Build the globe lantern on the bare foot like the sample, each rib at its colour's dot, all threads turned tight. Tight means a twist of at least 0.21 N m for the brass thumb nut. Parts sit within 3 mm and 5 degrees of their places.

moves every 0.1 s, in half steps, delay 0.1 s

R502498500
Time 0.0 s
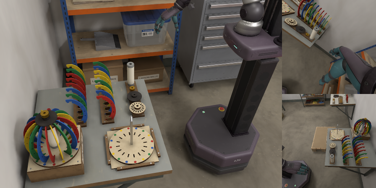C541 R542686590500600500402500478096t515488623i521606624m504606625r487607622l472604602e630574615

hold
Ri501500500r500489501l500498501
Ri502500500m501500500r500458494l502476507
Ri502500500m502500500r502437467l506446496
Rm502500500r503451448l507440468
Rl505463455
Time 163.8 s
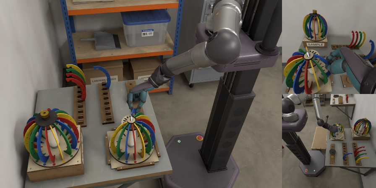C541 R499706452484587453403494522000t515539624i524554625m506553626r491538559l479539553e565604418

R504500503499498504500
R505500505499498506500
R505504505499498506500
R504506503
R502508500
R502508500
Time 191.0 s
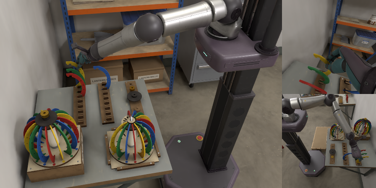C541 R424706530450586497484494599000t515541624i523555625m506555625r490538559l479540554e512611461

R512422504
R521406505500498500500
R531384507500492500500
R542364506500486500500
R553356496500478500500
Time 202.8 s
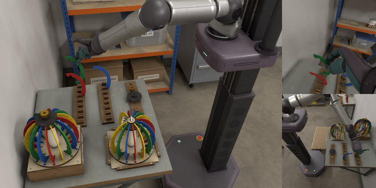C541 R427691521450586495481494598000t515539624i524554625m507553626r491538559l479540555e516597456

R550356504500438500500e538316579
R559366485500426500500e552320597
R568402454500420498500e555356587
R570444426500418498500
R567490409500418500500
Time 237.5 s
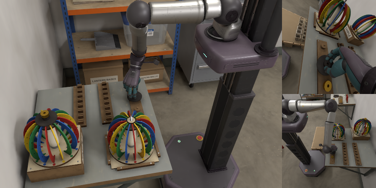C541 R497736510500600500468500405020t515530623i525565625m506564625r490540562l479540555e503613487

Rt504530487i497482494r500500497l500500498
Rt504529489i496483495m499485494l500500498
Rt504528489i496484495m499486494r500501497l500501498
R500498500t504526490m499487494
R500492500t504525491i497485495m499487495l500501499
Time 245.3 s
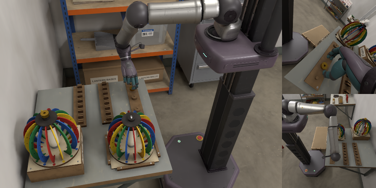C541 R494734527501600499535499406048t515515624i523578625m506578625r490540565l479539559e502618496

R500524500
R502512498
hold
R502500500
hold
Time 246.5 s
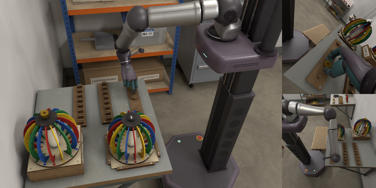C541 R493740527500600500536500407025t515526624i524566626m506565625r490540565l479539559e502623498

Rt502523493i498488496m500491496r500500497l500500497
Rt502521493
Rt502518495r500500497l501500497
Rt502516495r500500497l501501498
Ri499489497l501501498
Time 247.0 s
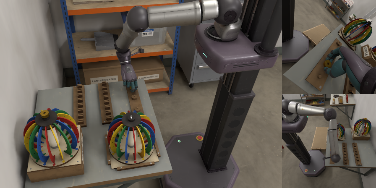C541 R493740527500600500536500407021t515528624i524565625m506564624r491540562l479539556e502623498

Rt502515496i499490498m499493498r500500497l500500498
Rt502514496m499494498l500500498
Rt502513496i498491497r499501497l500500498
Rt502512497i498492497m500495498l500501498
R502498500t502511498i499493498m500496499
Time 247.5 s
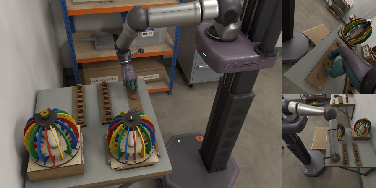C541 R494740527500600500536500407021t515528624i524565625m506564625r490541558l479540553e502623498

R502492500r500501499l500501499
R502482500t501512497i499492498
R502466500t501511497r500502499
R502450498t501510497i499493498
R500436484500496500500t501509498m500497499
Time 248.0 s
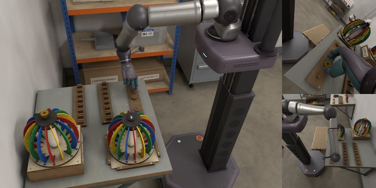C541 R494736527500600500536500407021t515528624i524565626m506564625r490543556l478542551e502621497

R502428462500488500500t501510497m500496498
R504426424500472500500t501512497i499492498m500495498
R505428389500456500500t502514496i498491497
R504432367500440498500t502515496m500495498e537446364
R505434359500432498500t502516496i498489497m500493498e550450360
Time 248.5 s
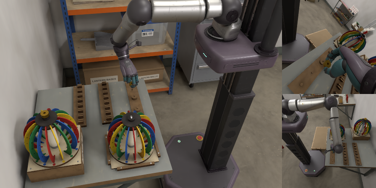C541 R494721514499600500552500415021t515528624i524565625m506563625r490543556l478542551e504608484

R506434357500428498500t502517495e561452364
R506434357498430500500e570450375
R506434357498434500500t501516496
R506434357500438500500t501515496i499490497m500494498
R506434357500446500500t501514497m500495498
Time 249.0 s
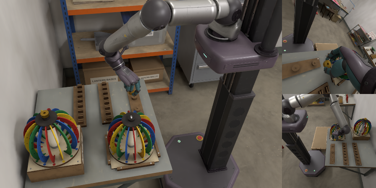C541 R494707482500600500588500452021t515528624i523564626m506563625r490543556l478542551e517597455

R506434357500454500500t501513497i499491498
R505434359498462500500t502512497i499492498m500496498
R505434361498470498500t502511497i499493498
R506438369500478498500t501510498m500497499
R506444380500484500500t501509498i499494498
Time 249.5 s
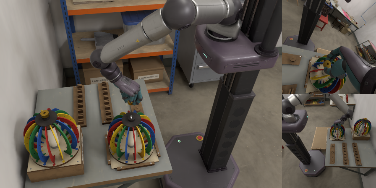C541 R495693451500600500598500482021t515527624i524564626m506563625r490543556l478542551e533588440

R505460404500490500500
R503476430
R502496460m500497499
R501508478
R503512492
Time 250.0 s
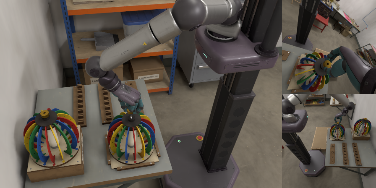C541 R495687433501600500599500488022t515527624i524564626m506563625r490543556l478542551e539586435

R502510498
hold
R502502502
hold
hold
R502500502498500502500
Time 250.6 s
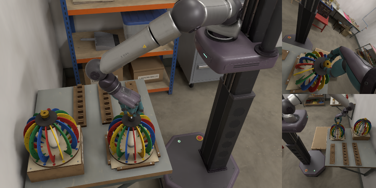C541 R495689433501600500599499487022t515527624i524564626m506563625r490543556l478542551e539587435

R503504505
R503506505497500504500t502510497
R503508505
R504508503
R504508503t502512497i498492498m500496498
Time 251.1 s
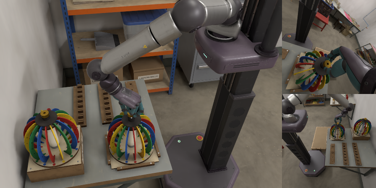C541 R496691433499600499599501487022t515527624i524564626m506563625r490543556l478542551e539587434

R502508502t502515496i498491497m500495498
R502508502t502516496i498490497
R502506502m500495498
hold
hold
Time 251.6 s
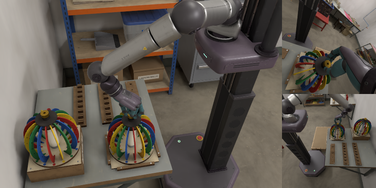C541 R496693433499600499599501487021t515528624i523564625m506563625r490543556l478542551e539589434

R499500504500510500500t501514496
R499500504500522500500t501513497i499491498m500496499
R497500504500540500500t501512497i499492498
R499500504498558500500t502511498m500496499
R499502504498588498500t502510498
R499502504498612498500t502509498i499493498m500497499
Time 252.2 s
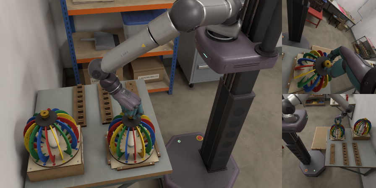C541 R496693433499600499595500468021t514528624i524564626m506564625r490543556l478542551e538587436

R499502504500630498500t503508498
R501500504500636498500t503507498e521448509
R501500504500638500500
R503500505500638500500t502509498
R503500505500638500500t502511498i498492498m500496499e554448494
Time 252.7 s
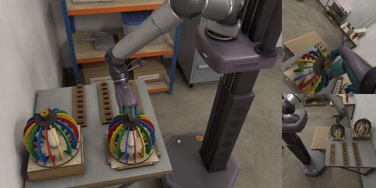C541 R495693433500600499533499406022t515527624i524564626m506564625r490543556l478542551e539577439

R503500505500638500500t502513497
R504500503500638500500e577464475
R504500503500636500500t502512497
R504500503500636500500t502511498i499493498m500497499e604488455
R504500503500636500500t503510498
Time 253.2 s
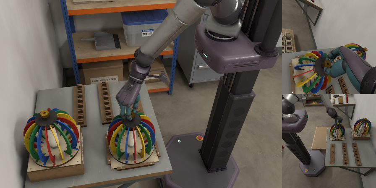C541 R495693433500600499436500423021t515527624i523564626m506563625r490543556l478542551e553567436

R504500501500636500500m500498499
R504500501500636500500t502509498i499494498
R504500499500632500500t502508498
R504500499502630500500e578560455
R504500499502628500500t502510498
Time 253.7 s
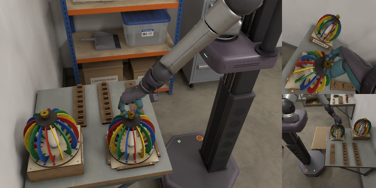C541 R495693433500600499401500513022t515527624i524564625m506563625r490543556l478542551e575570426

R502500498502628500500t502511497i499493498m500497499
R502500498500630500500t502512497i499492498m500496499
R500500498500632500500
R500500498500634498500
R498500498500636498500
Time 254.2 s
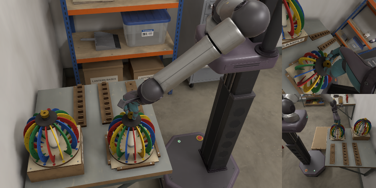C541 R496693433500600499456501590021t515528624i524564626m506564625r490543556l478542551e578584420

R498500500500636498500
R498500500500636498500
R498500502500636498500t503510498
R498500502498632500500
R497500504498608500500
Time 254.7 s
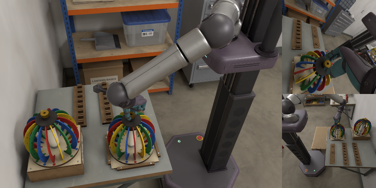C541 R496693433500600500553500585021t515528624i524565626m506564625r490543556l478542551e556594423

R498500502498578500500t502509498m500497499
R500500502500544500500i498493498
R498500502500520500500
Rt502509498
hold
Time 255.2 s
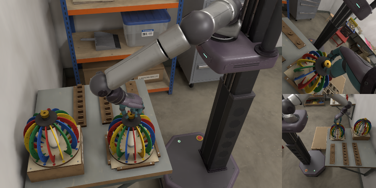C541 R496693433500600500590500544022t515527624i524564626m506563625r490543556l478542551e545594428

R499500504
Rt501507499i499494499m500498499
R499500504498498500500t501502500i500498500m500499500
R500500502500496500500t500499500i500501500m500501500
R500500502500492500500t500497500i500503500m500503500
R500500502500488502500t500495500i500505500m500505500
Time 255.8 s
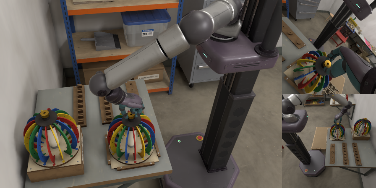C541 R495693432501600500589499545024t515526624i524566626m506565626r490543556l478542551e545594428

R501500504500474502500t500495500i500506499m500508500r500498503l500499501
R501498504500458502500t500497500m500506500r500498506l501498505
R504498503500426500500t500499500i500502500m500502500r500499504l500499504e549502473
R502498500500396500500r500500502l500499502
R504498501500376500500i500499500r500500502l500500502
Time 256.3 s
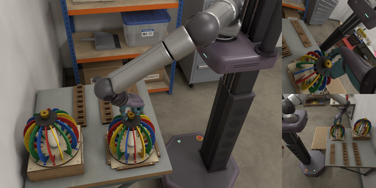C541 R495693433500600500571500570036t515522624i524573625m506572626r490541561l478540555e549594426

R504498503500368500500
R504498503500366500500r500500502e609468474
R502498502500366502500r500500502l500500502
R502498502502366502500r500500502
R501498504502366502500r500500502
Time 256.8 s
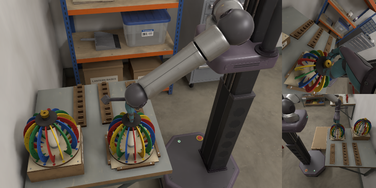C541 R495693432501600499482501598035t515521624i524572625m506572626r490541564l478540558e570588420

R503498505502370502500l501500501
R503498505500372502500r500499501
R504498503500374502500r500499501
R504498503500374500500
R504500503500374500500
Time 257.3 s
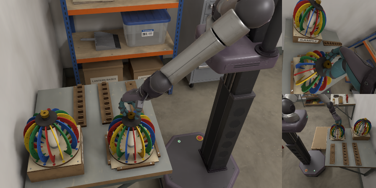C541 R495693433500600500409500541035t515521624i524572625m506572626r490540566l479540559e580576422

R504500503498372500500e410452547
R503500505498370500500
R504498503498368500500
R504498503496368499500e384488557
R504498503496370499500
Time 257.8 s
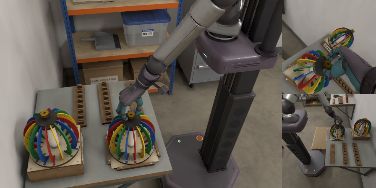C541 R495693433500600501414500448035t515521624i524572625m506572626r490540566l479540559e562567432

R504498503498370498500e407518540
R503498505498368498500
R501498506498368498500e430542520
R501500508498366498500
R501500506500368498500
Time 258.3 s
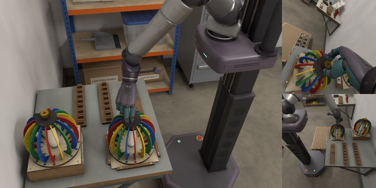C541 R495693432499600500496500400035t515521624i524572625m506572626r490540566l479540559e543570441

R501500506500366498500
R501500504500368498500
R499500506500368500500
R499498504500368500500
R500498502500372500500
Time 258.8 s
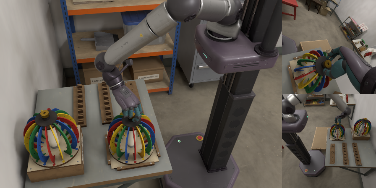C541 R495693433500600499582500442035t515521624i524572625m506572626r490540566l479540559e535582440

R502498502502394500500
R502498502502424500500
R502498502500458500500
hold
hold
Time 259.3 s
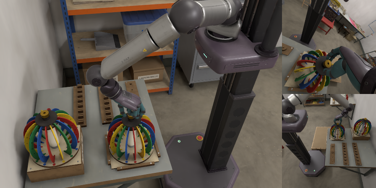C541 R495693433500600500600500502035t515521624i524572625m506572626r490540566l479540559e537589435

R502500502500500500500
hold
R502498502
R502498502500500500500
R502496502t500505500i500495500m500494500
R502496502500502500500
R502496500500506500500t500505500i500495500m500494500
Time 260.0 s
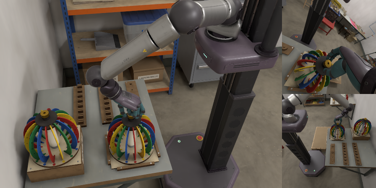C541 R495693433500600500600500503030t515524624i524569625m506569626r490540566l479540559e537589435

R502496500500510500500t500504500i500496500m500499499
R500498502500514500500t500501500i500499500m500498499
R500498502500520500500t501510497i499495498m500494497r500500498l500500499
R502498502500532500500t502518494i498491497m500489496r500500497l500500497
R502498502500548500500t502519494i498489497m499489496r500500497
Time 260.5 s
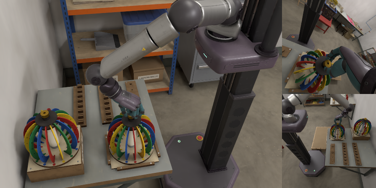C541 R495693433500600500600500493023t515529624i524567625m506566625r490540565l479540559e537588436

R502496502500572500500t502519494i498488497m499488496r500500497l501500498
R502496502500598500500t501512497i499492498m500492498r500500497l501501498
R502496502500618502500m500494498r500500497l501501498e501458518
R501498504500628502500t501511497i498493498r500500497l500500498
R502498502500630502500t501510497i498494498m500495498r500500497l500500498
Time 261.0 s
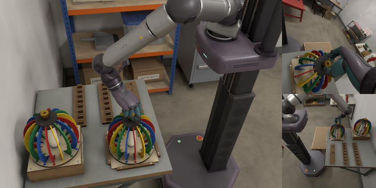C541 R495693433500600500575500434021t515529624i525566625m506564625r490540560l479540555e535583439

R504498503498630500500l500500498
R502498502498630500500m500496499r500501498l500501498e536446503
R502496502500630500500i499495499
R504496503500628502500t501514497i499494499m500495499l500501499
R504498503500626502500t502516496i499493498m500494498r499501499e566460482
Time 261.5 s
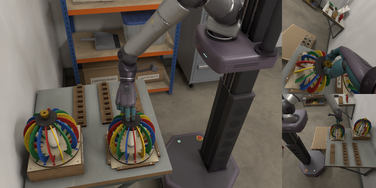C541 R495693433501600500488500401022t515527624i524565625m506564625r491541557l479541552e541571441

R504498503500624502500t502518495i499492498
R502498500500622500500t503515496i499493498r499501499e589486459
R502498500500622500500t503513496i498494498m500495498r500502499
R502498500502622502500t503512497
R502498500502626502500t502511497i499495498m500496498
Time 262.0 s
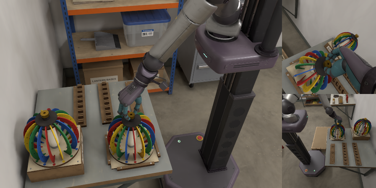C541 R495693433501600500413501451021t514528624i524565625m506564625r490542556l478542551e557566435

R502498500502626502500
R502498498500626502500t501512497i499494499
R502498498500622502500t501514496i498493498m500495498e580564452
R502498498500622500500t502515496
R500498498502622500500m500494498
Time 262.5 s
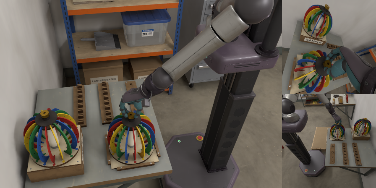C541 R496693433500600499409500541021t514528624i524566625m506564625r490543556l478542551e579574424

R500498500502624500500t503514496
R500498500502626500500
R500498500500628500500
R500498500500628500500
R500498502500628500500i499491498
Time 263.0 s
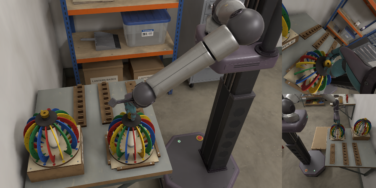C541 R496693432500600500480500598021t515529624i524566625m506565625r490543556l478542551e576588419

R498498502500630498500t502514496m500493498
R498498502500630498500
R499498504498630498500
R499498504498616500500
R499498504498592500500t502513497m501494498
